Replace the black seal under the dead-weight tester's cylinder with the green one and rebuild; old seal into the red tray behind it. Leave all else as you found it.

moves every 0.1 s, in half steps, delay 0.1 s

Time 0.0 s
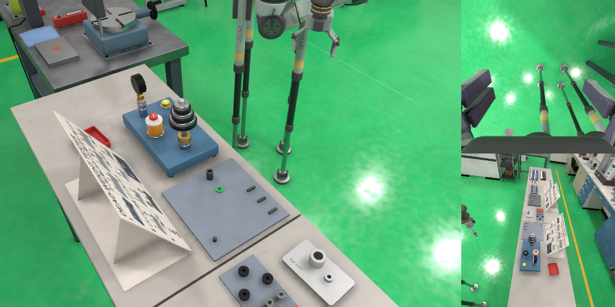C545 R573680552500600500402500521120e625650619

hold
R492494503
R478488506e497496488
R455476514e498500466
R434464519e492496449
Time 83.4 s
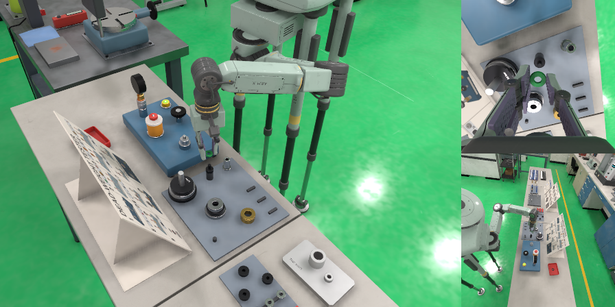C545 R482698453500600499596500528023e567656477

R430492588501492502500e457476484
R432508587500492500500
R444522570502492499500
R461530550503494501500
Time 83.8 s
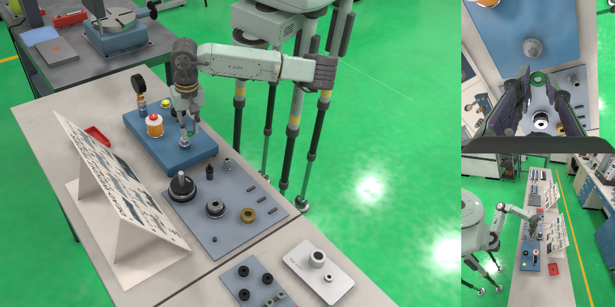C545 R469699471501600499594499534023e557650474

R477530528
R494522509501498502500
R500512500
hold
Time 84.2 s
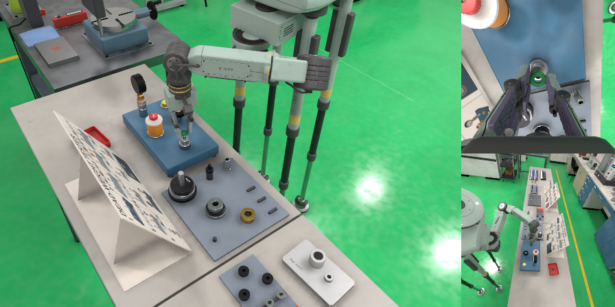C545 R466703474500600500594500535023e556651473

hold
R500500500
hold
R500502500
R500506500
R500506500
R500506500
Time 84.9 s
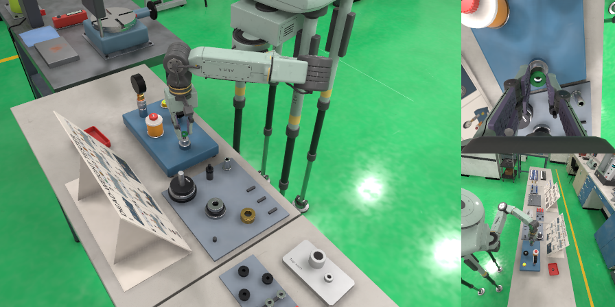C545 R466704474500600500594500535023e556651473

R500506500
R500506500
R500508500
R500510500
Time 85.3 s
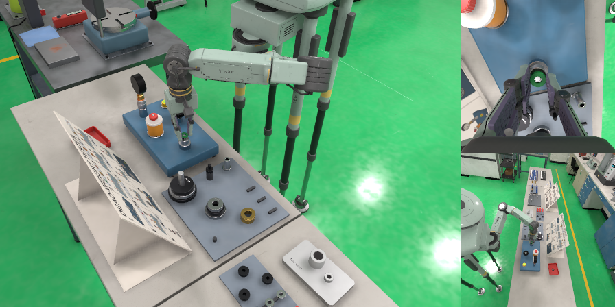C545 R466706474500600500594500535023e556652472

R500512500
R500512500
hold
hold
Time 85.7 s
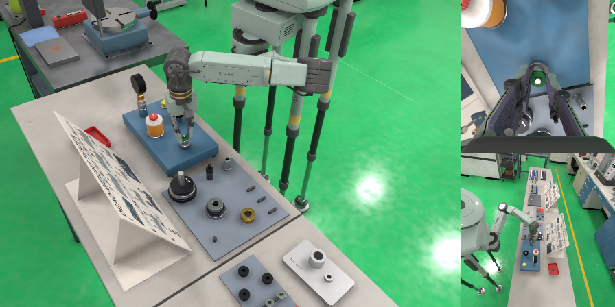C545 R466708474500600500594500535023e556652472

hold
R500502500500500500512
hold
hold
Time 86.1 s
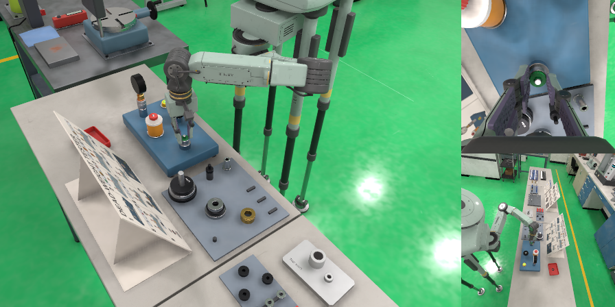C545 R466708474500600500594500535030e556652472

hold
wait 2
R500490500500500500496
R502480499
R511468495
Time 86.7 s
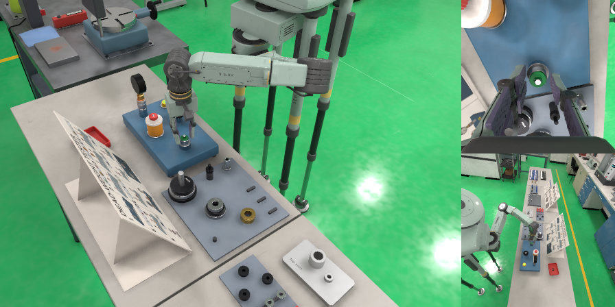C545 R466706474500600500594500535031e556652472

R527462490
R551478480
R574504471e568530526
R585528466
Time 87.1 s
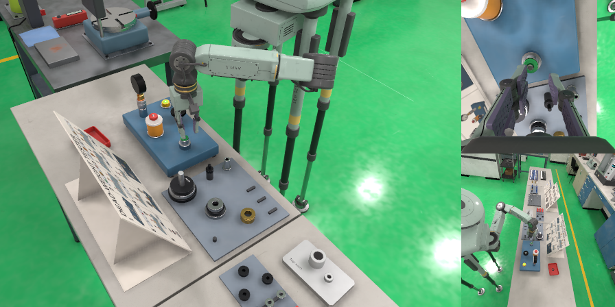C545 R476702470500600500594500535031e565653477

R588542467
R584548469
R576548471
R559540478
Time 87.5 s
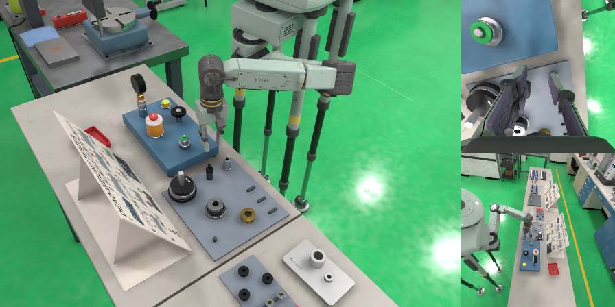C545 R492710464500600500594500535031e581663485

R540530485
R519514493
R508506497
hold
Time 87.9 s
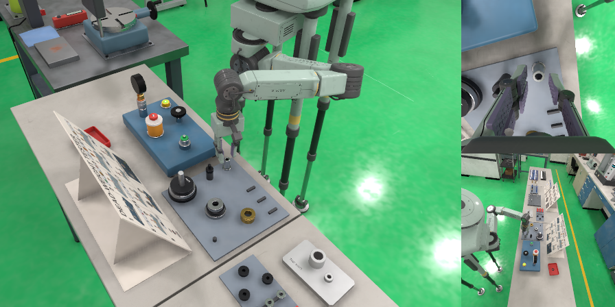C545 R499715461500600500594500535031e585666488

R500500500
hold
R500504500
R500508500
R500512500
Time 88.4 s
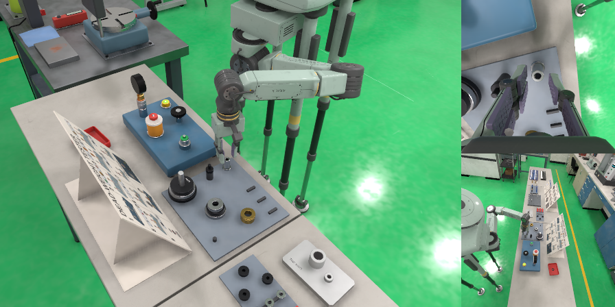C545 R500716461500600500594500535031e585667488

R500512500
R500510500
R500510500
R500510500
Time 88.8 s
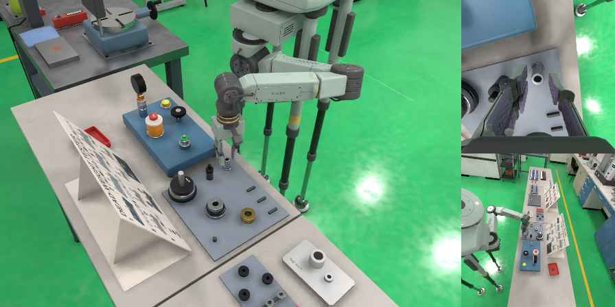C545 R499718461500600500594500535031e585668488

R500512500
R500512500
R500510500
hold
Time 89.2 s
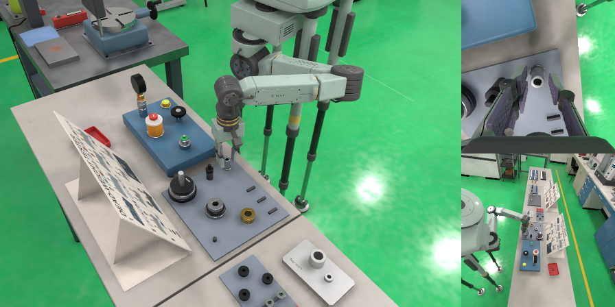C545 R500721461500600500593499535031e585669488

R500502500
hold
hold
R500500500500500500481
hold
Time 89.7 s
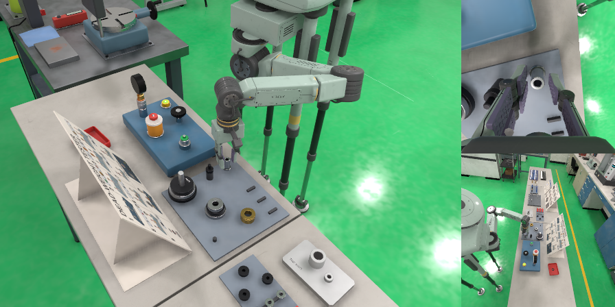C545 R500721461500600500593500535030e585669488

hold
hold
hold
hold
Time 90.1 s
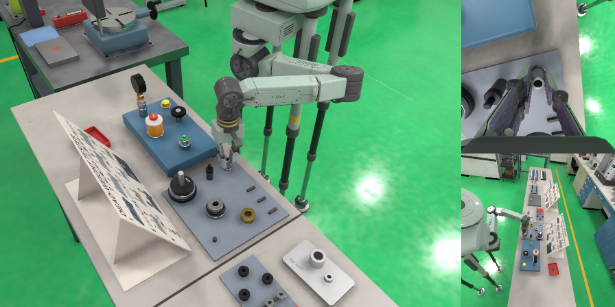C545 R500721461500600500593500535018e585669488

R500500500500500500492
hold
hold
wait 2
R500494500
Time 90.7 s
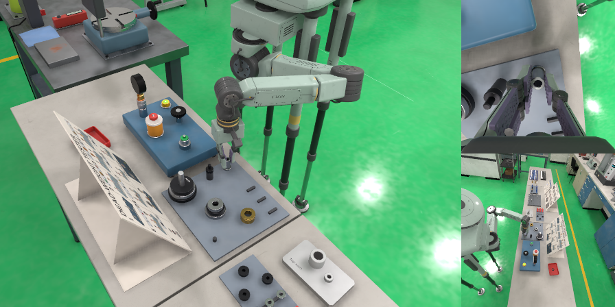C545 R500721461500600500593500535018e585669488

R496484500
R483464506e486486490
R468446513
R449434520
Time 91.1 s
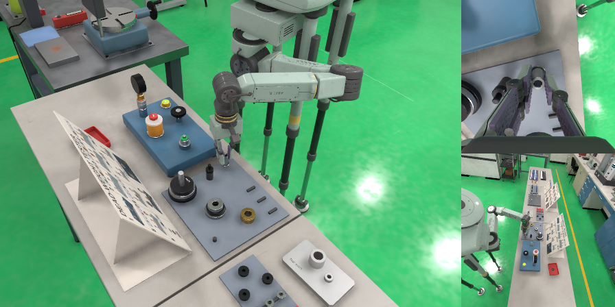C545 R496715462500600500594500535018e582666486

R431430526
R420434531
R417440530
R417446530
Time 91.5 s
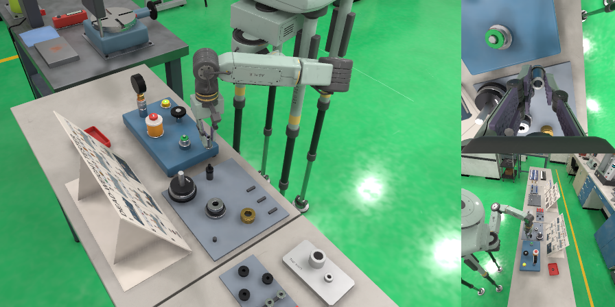C545 R480701468501600500593499535018e568654479

R422456530
R438478525e443480476
R454498517e459508471
R476514508e480526475
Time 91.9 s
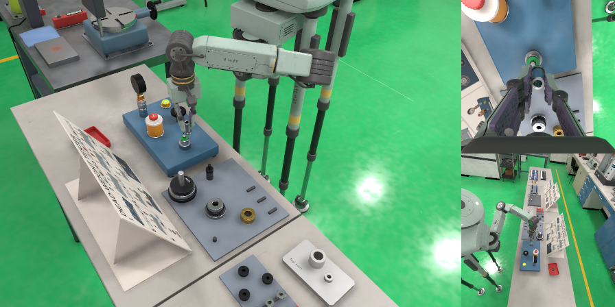C545 R467695474501600500594499535018e556649474

R494518501e494530483
R501514502e501522490
hold
hold
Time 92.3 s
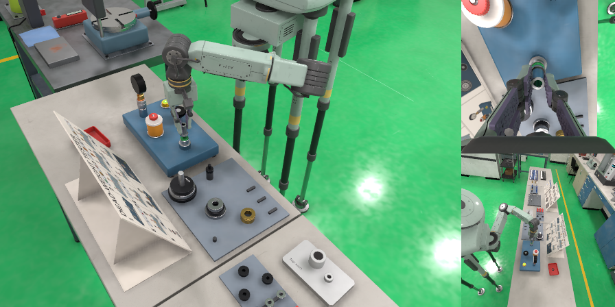C545 R466698474500600500593500536018e555653471

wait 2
R500502500
R500504500
R500506500
R500506500
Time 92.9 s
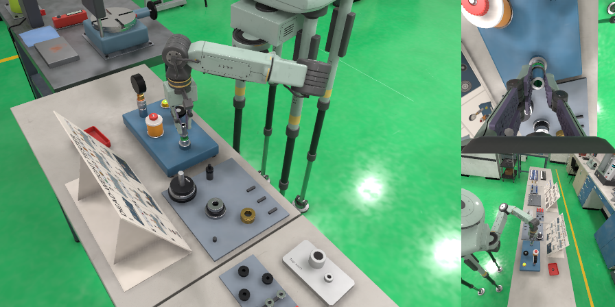C545 R466699474500600500594500535018e555653471

R500506500
R500506500
R500510500
R500510500
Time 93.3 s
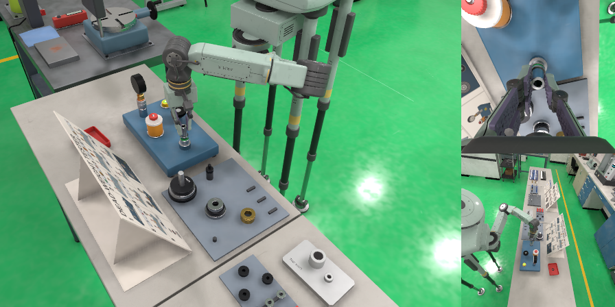C545 R466700474500600500594500535018e555654471

hold
hold
R500502500500500500513
hold
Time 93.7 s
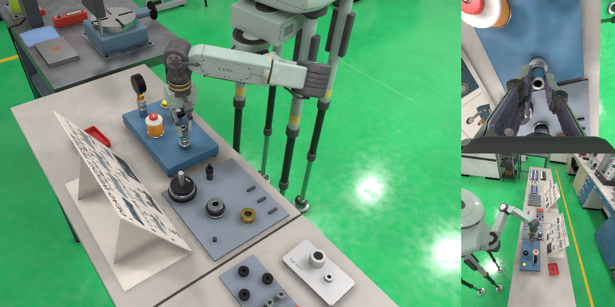C545 R466701474500600500594500535018e555654471

hold
hold
hold
hold
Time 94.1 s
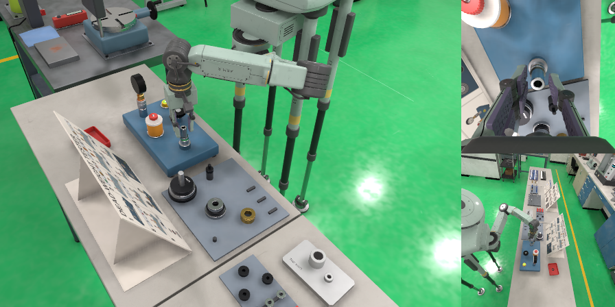C545 R466701474500600500594500535031e555654471

R500480500500500500521
R502460496
R514458482
R531474462
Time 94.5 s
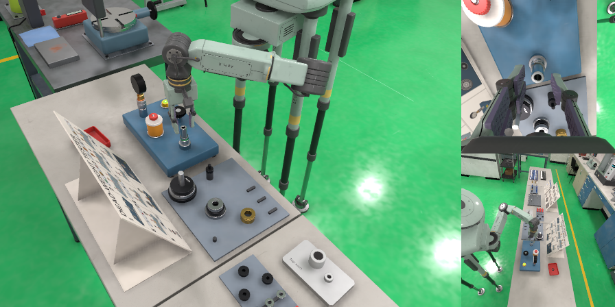C545 R467695473500600500594500535045e555652472

R548494437
R562510422
R569520415500500500500e549542510
R571526409e548524520
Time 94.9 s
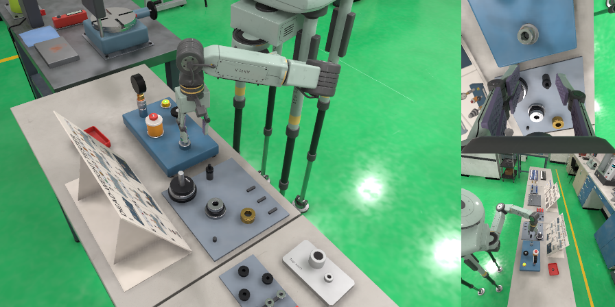C545 R481696455500600501594500535052e565658474

R568532413e543504528
R569534415
R568536416
R567540414
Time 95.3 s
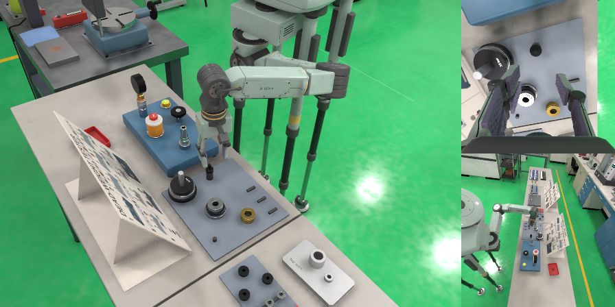C545 R494703439500600501594500535052e572662478

R563542416
R564544418
R564548421
R560552423
